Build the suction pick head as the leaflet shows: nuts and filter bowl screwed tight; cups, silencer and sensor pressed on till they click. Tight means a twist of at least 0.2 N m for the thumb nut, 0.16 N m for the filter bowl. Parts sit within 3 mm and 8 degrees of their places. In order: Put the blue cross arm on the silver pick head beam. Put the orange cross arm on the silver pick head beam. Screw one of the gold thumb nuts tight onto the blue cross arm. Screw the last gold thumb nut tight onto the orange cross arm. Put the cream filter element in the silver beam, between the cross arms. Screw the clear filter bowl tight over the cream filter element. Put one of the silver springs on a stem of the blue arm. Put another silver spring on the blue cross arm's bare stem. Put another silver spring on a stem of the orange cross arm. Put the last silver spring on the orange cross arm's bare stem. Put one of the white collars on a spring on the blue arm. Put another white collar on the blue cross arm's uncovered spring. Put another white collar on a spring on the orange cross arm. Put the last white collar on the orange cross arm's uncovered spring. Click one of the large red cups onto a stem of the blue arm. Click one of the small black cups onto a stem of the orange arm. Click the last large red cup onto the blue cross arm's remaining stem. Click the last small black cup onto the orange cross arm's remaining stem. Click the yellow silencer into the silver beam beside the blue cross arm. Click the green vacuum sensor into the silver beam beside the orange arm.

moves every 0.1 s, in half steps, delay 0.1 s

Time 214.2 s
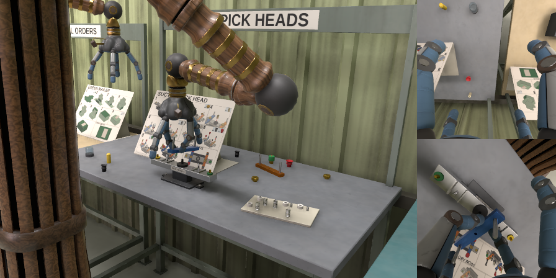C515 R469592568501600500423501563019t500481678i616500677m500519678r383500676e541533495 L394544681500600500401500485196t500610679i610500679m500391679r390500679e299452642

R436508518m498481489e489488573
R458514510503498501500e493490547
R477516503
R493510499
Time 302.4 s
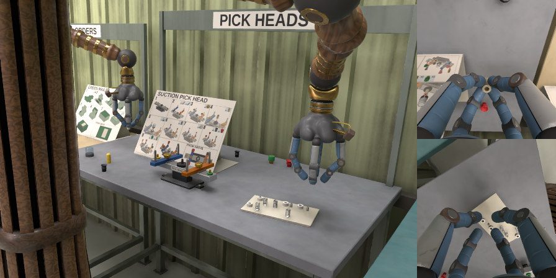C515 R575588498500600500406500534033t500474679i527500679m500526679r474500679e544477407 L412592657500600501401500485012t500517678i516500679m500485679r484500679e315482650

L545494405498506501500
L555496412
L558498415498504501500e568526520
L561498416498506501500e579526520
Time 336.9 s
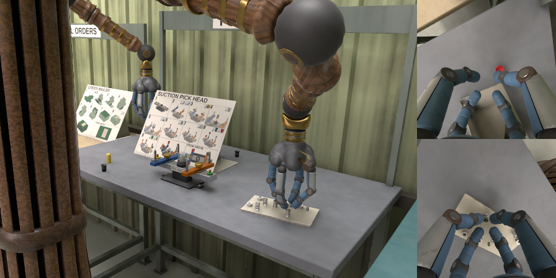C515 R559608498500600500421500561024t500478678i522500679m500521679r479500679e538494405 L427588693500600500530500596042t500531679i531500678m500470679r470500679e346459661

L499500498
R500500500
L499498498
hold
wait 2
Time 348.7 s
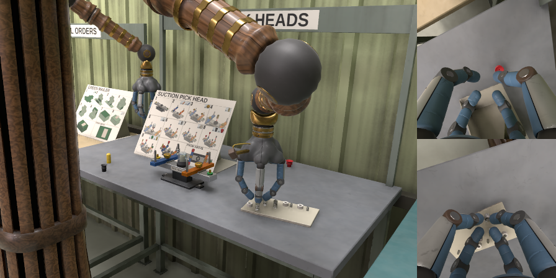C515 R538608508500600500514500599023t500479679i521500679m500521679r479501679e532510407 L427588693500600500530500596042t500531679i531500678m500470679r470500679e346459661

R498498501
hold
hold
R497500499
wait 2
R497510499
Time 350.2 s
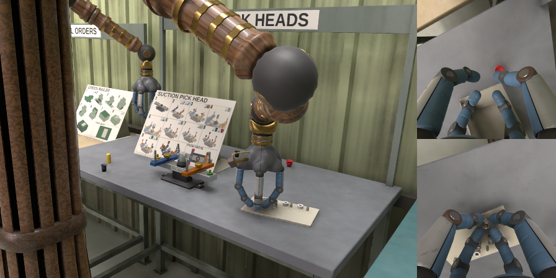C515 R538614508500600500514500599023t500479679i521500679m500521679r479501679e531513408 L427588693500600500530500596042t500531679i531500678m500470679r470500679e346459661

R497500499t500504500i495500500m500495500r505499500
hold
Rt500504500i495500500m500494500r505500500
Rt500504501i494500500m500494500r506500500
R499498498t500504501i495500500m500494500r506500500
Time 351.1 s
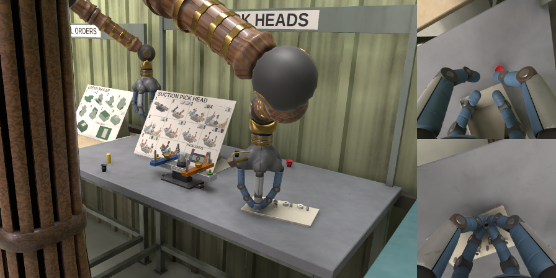C515 R538615508500600500514500599010t500485679i515500679m500514680r486500680e531513408 L427588693500600500530500596042t500531679i531500678m500470679r470500679e346459661

R497472499m500494496r507500496
R496452502t500504498r506500497
R493438503
R483428510500498500500
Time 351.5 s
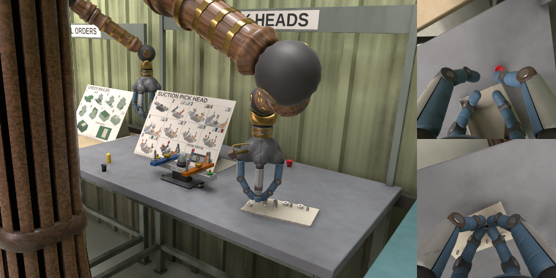C515 R538605509500600500514500599010t500485679i514500679m500514679r486500679e532509407 L427588693500600500530500596042t500531679i531500678m500470679r470500679e346459661

R469420518500496500500
R454424529500496500500
R441434539498494501500
R432448548498494501500
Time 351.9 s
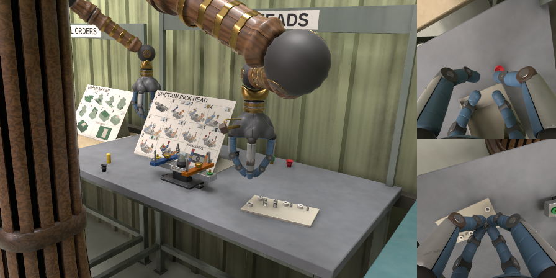C515 R528588515500600500511500599010t500485679i514500679m500514679r486500679e537506411 L427588693500600500530500596042t500531679i531500678m500470679r470500679e346459661

R422462552500494500500
R417474554500492500500
R417482554500492500500
R417490554500492500500
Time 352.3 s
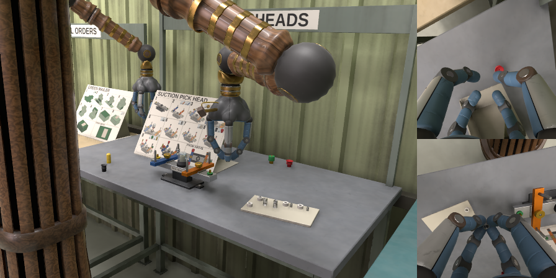C515 R511582527501600500505500600010t500485679i514500679m500514679r486500679e544514428 L427588693500600500530500596042t500531679i531500678m500470679r470500679e346459661

R415494555501492502500
R418496556501492502500
R417498554500492500500
R417500554500492500500
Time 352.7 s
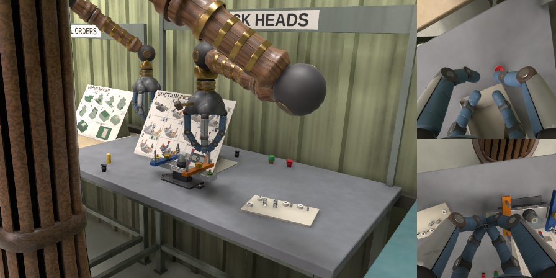C515 R493581540500600500499500600010t500485679i514500679m500514679r486500679e546525452 L427588693500600500530500596042t500531679i531500678m500470679r470500679e346459661

R417500554501492502500i494499497m500495498r507500496
R417500554501492502500
R417500554502492499500
R419502554502492499500
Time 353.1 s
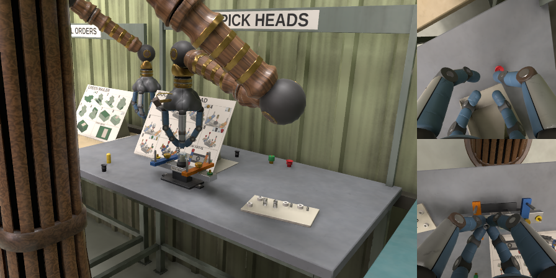C515 R474581553500600500493500600010t500485679i514500679m500514679r486500679e541535477 L427588693500600500530500596042t500531679i531500678m500470679r470500679e346459661

R420504551503492501500
R426506546503492501500e468512595
R436506539500494500500e493482597
R452512530501496502500e511462583
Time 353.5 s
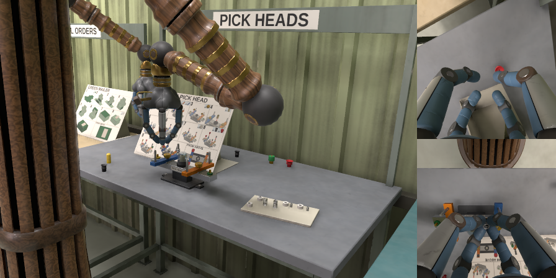C515 R458583564500600499488501599010t500485679i514500679m500514679r486500679e535538500 L427588693500600500530500596042t500531679i531500678m500470679r470500679e346459661

R473518518503498501500e520458555
R490516507503498501500e518468527
Re511484506
R503502497
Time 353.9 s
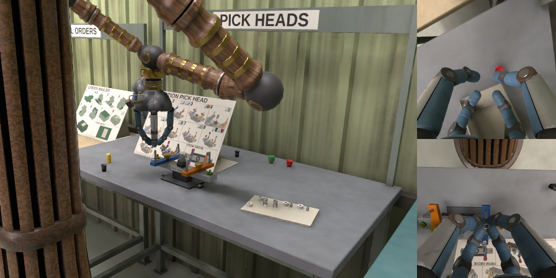C515 R454586567501600500486501599010t500485679i514500679m500514679r486500679e538532508 L427589693500600500530500596042t500531679i531500678m500470679r470500679e346459661

hold
hold
hold
hold
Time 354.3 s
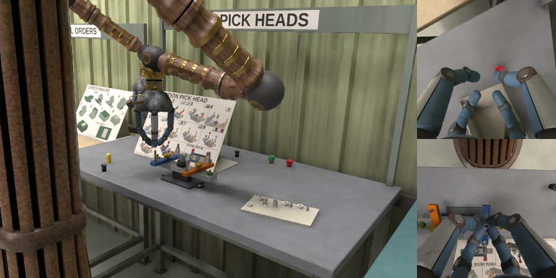C515 R454586567500600500486500599010t500485679i514500679m500514679r486500679e538532508 L427588693500600500530500596042t500531679i531500678m500470679r470500679e346459661

R502498495
hold
hold
hold
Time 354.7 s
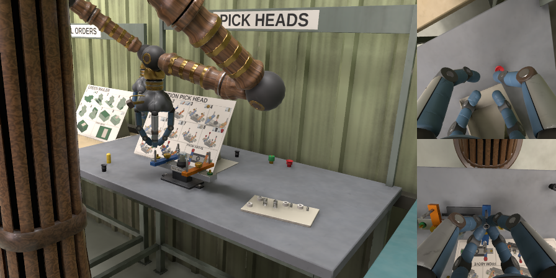C515 R454586566500600500486500599010t500485679i514500679m500514679r486500679e538532507 L427588693500600500530500596042t500531679i531500678m500470679r470500679e346459661

R499504498e507490506
R501508497e511482510
R502510495e514478511
R500512496e513480510
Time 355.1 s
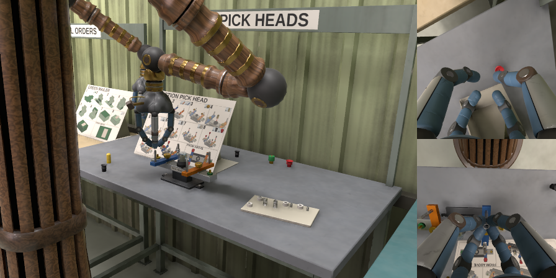C515 R454588566500600500486500599010t500485679i514500679m500514679r486500679e540529509 L427589693500600500530500596042t500531679i531500678m500470679r470500679e346459661

R501518497e505490502
R501522497e500500496
R500524496
R500526496
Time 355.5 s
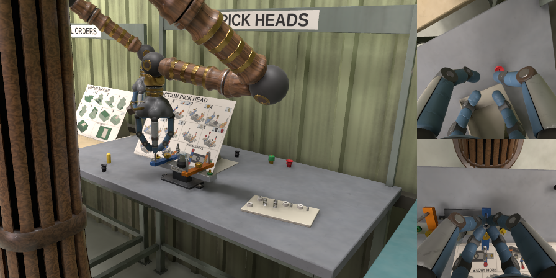C515 R454593566500600500486500599010t500485679i514500679m500514679r486500679e540528509 L427588693500600500530500596042t500531679i531500678m500470679r470500679e346459661

R501526497
R500524496
R498518496
R499512498
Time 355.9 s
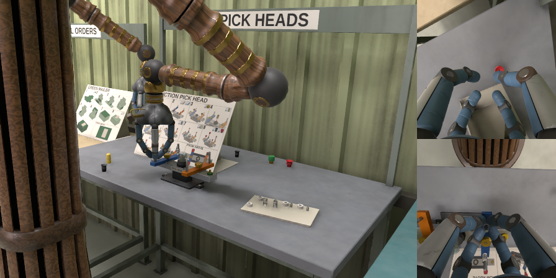C515 R454598566500600500486500599010t500485679i514500679m500514679r486500679e540530507 L427588693500600500530500596042t500531679i531500678m500470679r470500679e346459661

hold
Ri494500497m500494497r506499497
hold
hold
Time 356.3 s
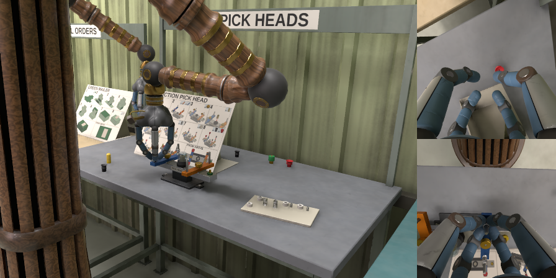C515 R454599566500600500486500599010t500485679i514500679m500514679r486500679e540530507 L427588693500600500530500596042t500531679i531500678m500470679r470500679e346459661

Rt500502499i497500498m500497498r503500498
R500498496t500501500i500499500m500501500r500501500
Rt500499500i501500500r499500500
R501494497t500498500i502500500m500502500r498500500
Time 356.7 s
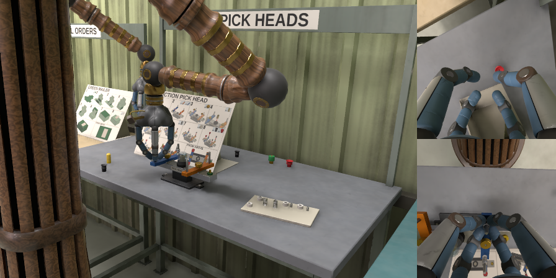C515 R454599566500600500486500599012t500484679i515500679m500515680r484500679e540530507 L427588693500600500530500596042t500531679i531500678m500470679r470500679e346459661

R501480497t500497500i502500500m500502500r498500500
R502464495t500497500i503500500m500503500r497500500
R515454489t500496500i505500500m500506500r495500500
R533452481m500505500
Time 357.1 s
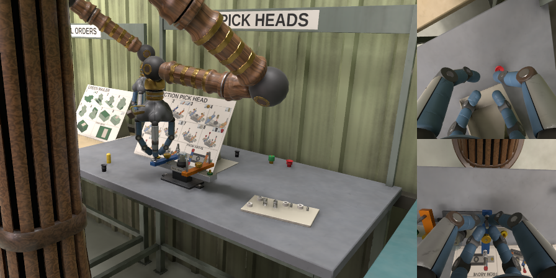C515 R455592566500600500486500599018t500481679i518500679m500518679r482500679e541528507 L427589693500600500530500596042t500531679i531500678m500470679r470500679e346459661

R560466467500498500500
R580484453500496500500m500501500e555452423
R590494447500496500500
R593496448
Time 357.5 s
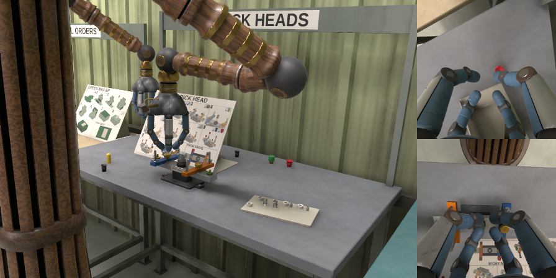C515 R472587557500600501484499599023t500479679i521500679m500521679r479500679e552518490 L427588693500600500530500596042t500531679i531500678m500470679r470500679e346459661

R593496448498496501500
R591498449497496499500
R591498449499496498500
R591498449
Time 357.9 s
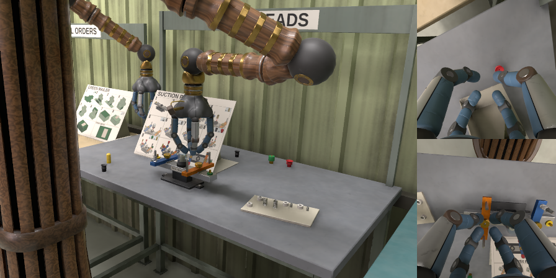C515 R492586546500600500481500598023t500479679i521500679m500521679r479500679e559506466 L427588693500600500530500596042t500531679i531500678m500470679r470500679e346459661

R591498449500498500500
R591500449498496501500e507434413
R593502448
R591504449500496500500
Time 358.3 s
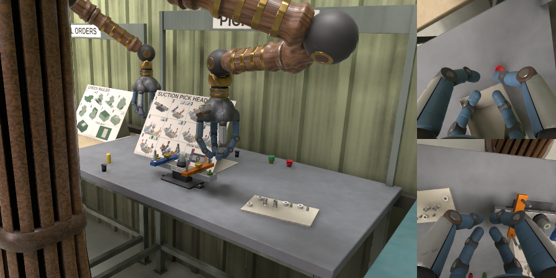C515 R513587534499600500479500598023t500479679i521500679m500521679r479500679e560492445 L427588693500600500530500596042t500531679i531500678m500470679r470500679e346459661

R591506449
R589508449499496498500
R589514449
R587522450500498500500
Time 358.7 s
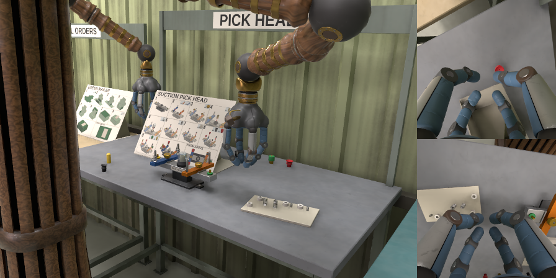C515 R533589523500600500476500597023t500479679i521500679m500521679r479500679e557482428 L427588693500600500530500596042t500531679i531500678m500470679r470500679e346459661

R582534453500496500500e486480464
R575546458e490494478
R556556468501498497500e492514492
R534560478
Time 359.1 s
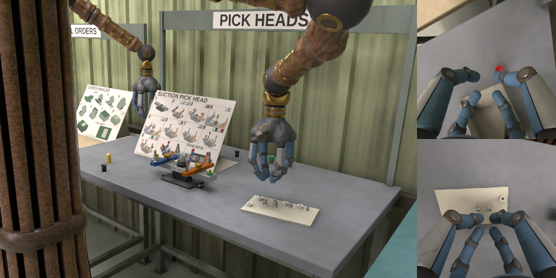C515 R550599514499600500473500596023t500479679i521500679m500521679r478500679e554480422 L427588693500600500530500596042t500531679i531500678m500470679r470500679e346459661

R517552490
R505540496 L497500499
R499520498
hold
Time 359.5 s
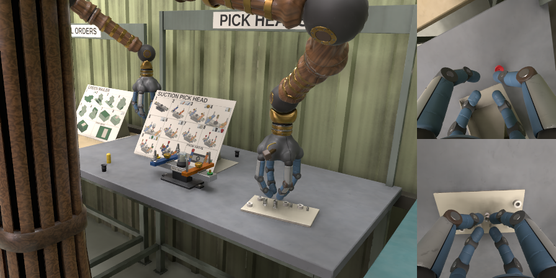C515 R553608513500600500473500596023t500479679i521500679m500521679r478500679e553485422 L427588693500600500530500596042t500531679i531500678m500470679r470500679e346459661

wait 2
R497498499
R496498500
hold
R496498500
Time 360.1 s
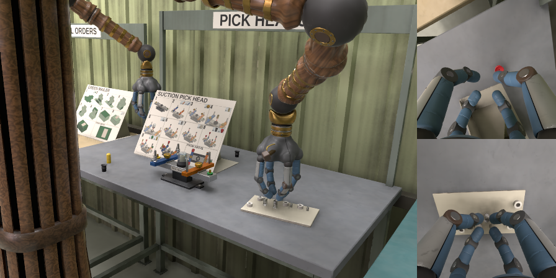C515 R552608513500600500473500596023t500479679i521500679m500521679r478500679e553486422 L427588693500600500530500596042t500531679i531500678m500470679r470500679e346459661

hold
hold
hold
R499508498
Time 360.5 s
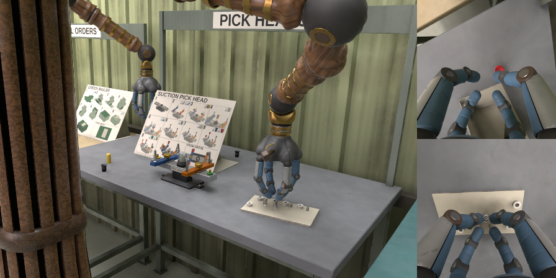C515 R552608513500600500473500596023t500479679i521500679m500521679r478500679e553486422 L427588693500600500530500596042t500531679i531500678m500470679r470500679e346459661

R500520500
R500522500
R499518498
R499514498
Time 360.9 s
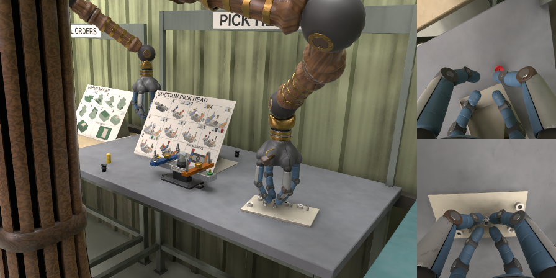C515 R552613513500600500473500596023t500479679i521500679m500521679r478500679e552489423 L427588693500600500530500596042t500531679i531500678m500470679r470500679e346459661

R497510499
R497504499
R499500498500500500500
hold
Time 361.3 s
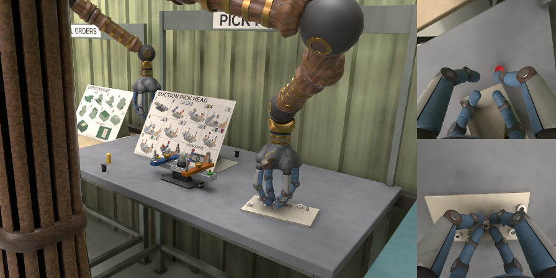C515 R552615513500600500473500596023t500479679i521500679m500521679r478500679e552490423 L427588693500600500530500596042t500531679i531500678m500470679r470500679e346459661

hold
Rt500503500i497500500m500496500r503500500
Rt500505500i495500500m500494500r506500500
Rt500505500i495500500
Rt500505500i494500500m500493500r506500500
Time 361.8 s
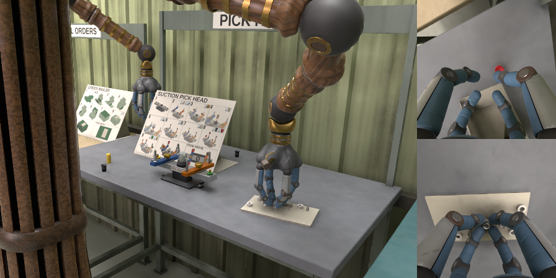C515 R552615513500600500473500596015t500483679i518500679m500517680r483500679e552490423 L427588693500600500530500596042t500531679i531500678m500470679r470500679e346459661

Rt500505500i494500500m500494500r506500500
Rt500505500i494500500m500493500r506500500
Rt500501499i498500499m500496498r503500499
Rt500504497i493500496m500492495r507500496
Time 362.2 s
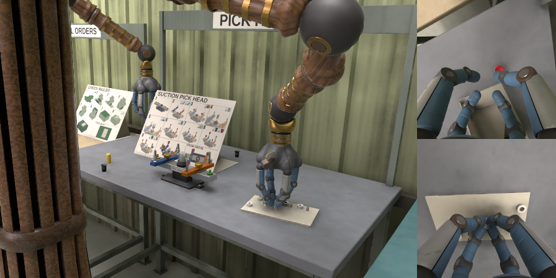C515 R552614513500600500473500596009t500485680i515500681m500514681r486500681e552490423 L427588693500600500530500596042t500531679i531500678m500470679r470500679e346459661

R497498499i493500495m500491494r508500495
R497480499t500505497m500492495
R497458499
R495438502m500493496r507501496
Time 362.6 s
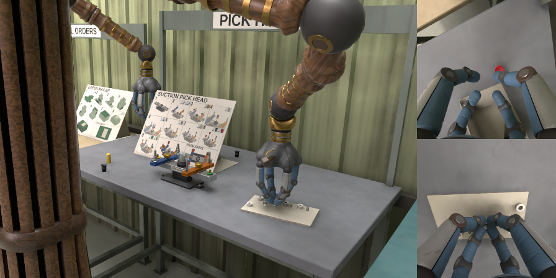C515 R552610513500600500473500596008t500486679i514500679m500513680r486500680e552487422 L427588693500600500530500596042t500531679i531500678m500470679r470500679e346459661

R491424509
R479414518e516452511
R467412530e521454522
R455424546e525472541
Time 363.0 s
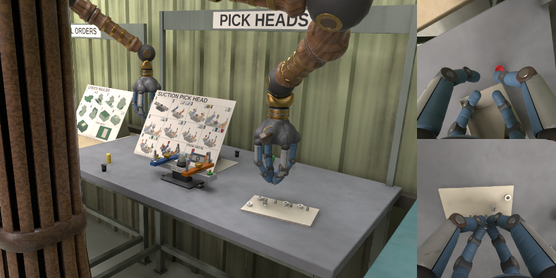C515 R548592517500600500473500596008t500486679i514500679m500513680r486500680e555477422 L427588693500600500530500596042t500531679i531500678m500470679r470500679e346459661

R441440559
R432458568
R429474571
R426486575
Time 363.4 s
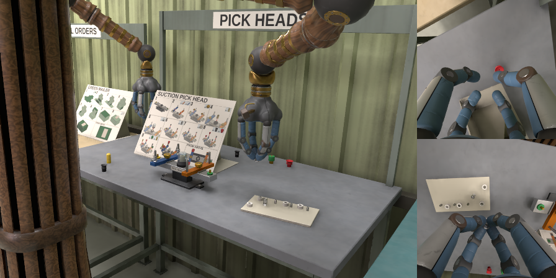C515 R535582532500600500473500596008t500486679i514500679m500513680r486500680e561478436 L427588693500600500530500596042t500531679i531500678m500470679r470500679e346459661

R424494575e526534602
R424498575500498500500e521534611
R426500575e514538610
R425500573e506540607
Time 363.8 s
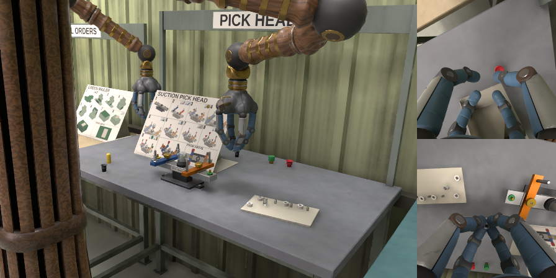C515 R518581549500600500473501596008t500486679i514500679m500513680r486500680e565486460 L427589693500600500530500596042t500531679i531500678m500470679r470500679e346459661

R428502569e500536607
R436506563
R446508555503500501500
R463516534
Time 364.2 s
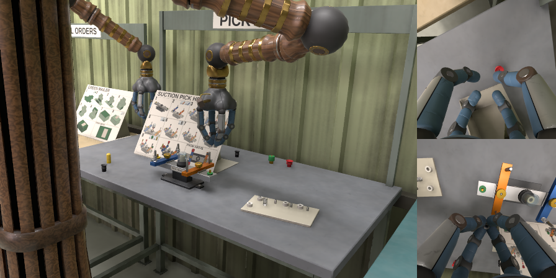C515 R504583564500600500473500596008t500486679i514500679m500513680r486500680e564493481 L427589693500600500530500596042t500531679i531500678m500470679r470500679e346459661

R481522515
R493514503
hold
R501500497
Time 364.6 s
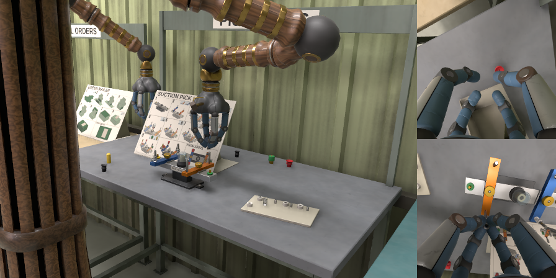C515 R501586566500600500473500596008t500486679i514500679m500513680r486500680e563496484 L427588693500600500530500596042t500531679i531500678m500470679r470500679e346459661

hold
hold
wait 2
R500500496
hold
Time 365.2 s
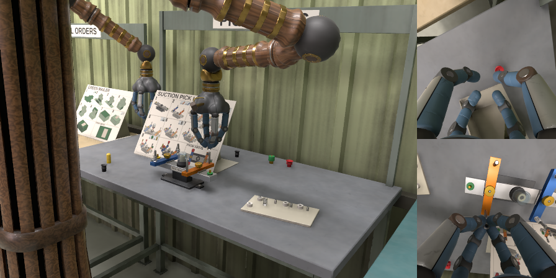C515 R502586566500600500472500596008t500486679i514500679m500513680r486500680e563496484 L427589693500600500530500596042t500531679i531500678m500470679r470500679e346459661

hold
R501498497
hold
R501500497
R500504496
R500508496i494499497r507500496
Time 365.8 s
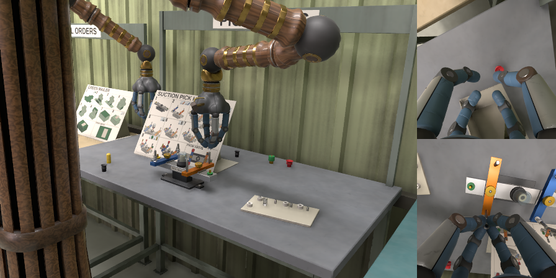C515 R502586566500600500472500596008t500486679i514500679m500513680r486500680e563497483 L427589693500600500530500596042t500531679i531500678m500470679r470500679e346459661

R499510498
R499514498
R499520498
R501524497
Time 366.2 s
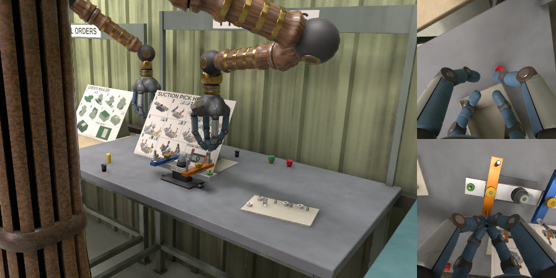C515 R502589566500600500472500596008t500486679i514500679m500513680r486500679e562499483 L427589693500600500530500596042t500531679i531500678m500470679r470500679e346459661

R501526497
R498526496
R498526496e495508509
R501522497
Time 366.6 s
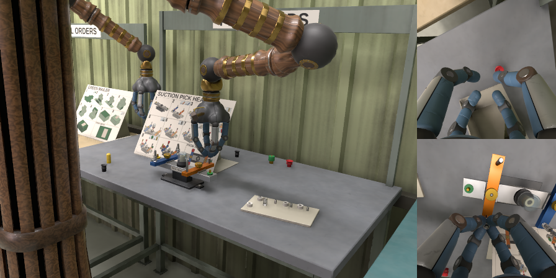C515 R502595566500600500473500596008t500486679i514500679m500513680r486500679e561501484 L427589693500600500530500596042t500531679i531500678m500470679r470500679e346459661

R501514497
R498508496500500500500
hold
hold
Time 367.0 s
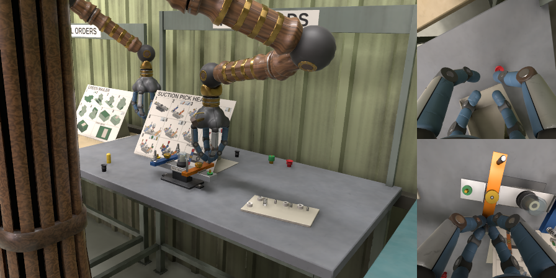C515 R502599566500600500472500596008t500486679i514500679m500513680r486500679e561502484 L427589693500600500530500596042t500531679i531500678m500470679r470500679e346459661

R501498497
hold
Rt500502499i497500498m500497498r504500498
Rt500501500i499500500m500499500r500500501
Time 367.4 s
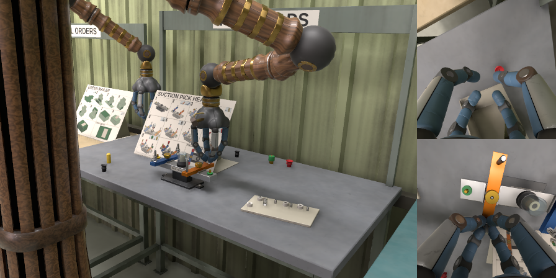C515 R502599566500600500472500596009t500486679i514500679m500514680r486500679e561502484 L427589693500600500530500596042t500531679i531500678m500470679r470500679e346459661

R499496498t500499500i501500500m500501500r499500500
Rt500498500i502500500m500501500r498500500
R499490498t500497499i502500499m500502499r498500499
R501476497t500497500i503500500m500503500r497500500
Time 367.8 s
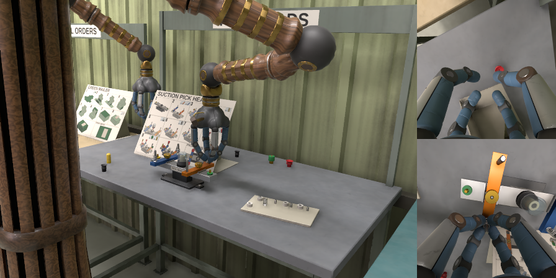C515 R502598566500600500472500596012t500483679i516500679m500515680r484500680e561502484 L427589693500600500530500596042t500531679i531500678m500470679r470500679e346459661

R503460492t500495500i506500500m500507500r494500500
R509448485500504500500i505500500m500506500r495500500
R524456470500510500500
R546474447500516500500
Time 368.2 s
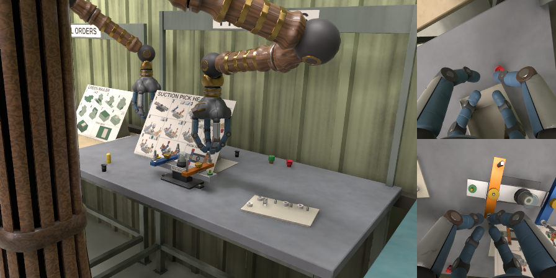C515 R505588563500600500476500597023t500479679i521500679m500521679r479500679e563497479 L427589693500600500530500596042t500531679i531500678m500470679r470500679e346459661

R560488429500520500500e507474407
R564496423498522501500e502474401
R564498423498522501500m500500499e494478402
R563498426500522500500e487478403
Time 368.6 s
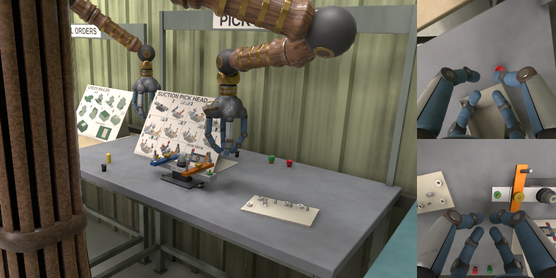C515 R519586547500600500492500600024t500479679i522500679m500522679r479500679e563491456 L427588693500600500530500596042t500531679i531500678m500470679r470500679e346459661

R561500427500522500500e483478407
R561504427500522500500
R562510428500522500500
R562518428497520499500
